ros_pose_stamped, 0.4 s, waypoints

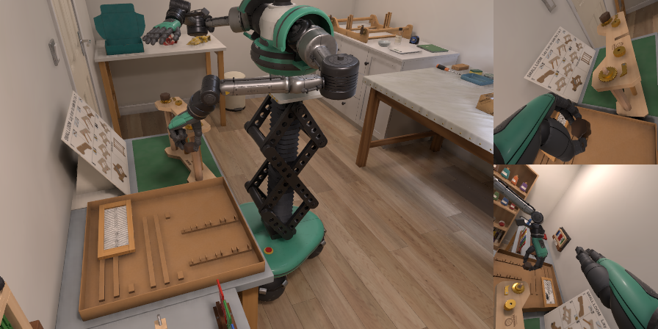R 439 62 431, 21 40 -89, 45 77 45, 30, tips 55 104 74, 27 144 97, 4 154 101, -17 145 98, -40 124 85. L 444 342 238, -3 0 -100, -71 70 2, 29, tips 14 -24 124, 23 -70 126, 6 -66 125, -10 -42 56, -22 -42 51. Base. Camera 565 1252 750, -27 -80 -54, -95 32 0
right_pose: {position: {x: 0.4393, y: 0.0625, z: 0.4306}, orientation: {x: 0.251, y: 0.940, z: 0.225, w: 0.053}}
right_gripper: {position: 0.0299}
right_thumb: {thumb_x: 0.0551, thumb_y: 0.1037, thumb_z: 0.0741}
right_index: {index_x: 0.0267, index_y: 0.1436, index_z: 0.0966}
right_middle: {middle_x: 0.0041, middle_y: 0.1536, middle_z: 0.1015}
right_ring: {ring_x: -0.0174, ring_y: 0.1452, ring_z: 0.0975}
right_little: {little_x: -0.0402, little_y: 0.1235, little_z: 0.0847}
left_pose: {position: {x: 0.4435, y: 0.3416, z: 0.2379}, orientation: {x: 0.386, y: -0.922, z: -0.008, w: 0.012}}
left_gripper: {position: 0.0288}
left_thumb: {thumb_x: 0.0143, thumb_y: -0.0241, thumb_z: 0.1243}
left_index: {index_x: 0.0234, index_y: -0.0696, index_z: 0.1256}
left_middle: {middle_x: 0.0060, middle_y: -0.0662, middle_z: 0.1249}
left_ring: {ring_x: -0.0098, ring_y: -0.0424, ring_z: 0.0560}
left_little: {little_x: -0.0218, little_y: -0.0416, little_z: 0.0510}
base: {forward: 0.0000, left: 0.0000, turn_left: 0.000}

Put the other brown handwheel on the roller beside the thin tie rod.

right_pose: {position: {x: 0.4393, y: 0.0624, z: 0.4304}, orientation: {x: 0.251, y: 0.940, z: 0.226, w: 0.053}}
right_index: {index_x: 0.0266, index_y: 0.1436, index_z: 0.0965}
right_ring: {ring_x: -0.0173, ring_y: 0.1452, ring_z: 0.0975}
right_little: {little_x: -0.0405, little_y: 0.1248, little_z: 0.0838}
left_pose: {position: {x: 0.4246, y: 0.2564, z: 0.2928}, orientation: {x: 0.383, y: -0.924, z: -0.005, w: 0.015}}
left_gripper: {position: 0.0142}
left_thumb: {thumb_x: 0.0158, thumb_y: -0.0382, thumb_z: 0.1213}
left_index: {index_x: 0.0224, index_y: -0.0609, index_z: 0.1237}
left_middle: {middle_x: 0.0058, middle_y: -0.0604, middle_z: 0.1230}
left_ring: {ring_x: -0.0101, ring_y: -0.0420, ring_z: 0.0562}
left_little: {little_x: -0.0214, little_y: -0.0415, little_z: 0.0514}
